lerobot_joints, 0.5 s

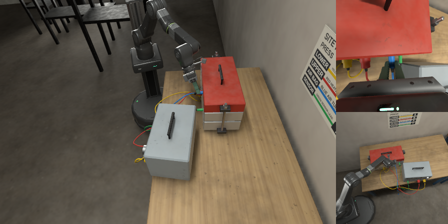R joints -22 54 46 3 49 -60, 808 239 1048, 47 23 -85, 88 -22 42, 15. Torso joints 482. Base. Camera 1609 -8 1800, -68 5 -73, 19 98 -10
{"j1.pos": -21.8, "j2.pos": 54.2, "j3.pos": 45.7, "j4.pos": 2.9, "j5.pos": 48.7, "j6.pos": -59.8, "grip.pos": 13, "t1.pos": 481.9, "forward.pos": 0.0, "left.pos": 0.0, "turn_left.pos": 0.0}

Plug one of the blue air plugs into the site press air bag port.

{"j1.pos": -21.7, "j2.pos": 54.1, "j3.pos": 45.8, "j4.pos": 2.6, "j5.pos": 48.8, "j6.pos": -59.7, "grip.pos": 0, "t1.pos": 481.8, "forward.pos": 0.1, "left.pos": 0.1, "turn_left.pos": 0.0}
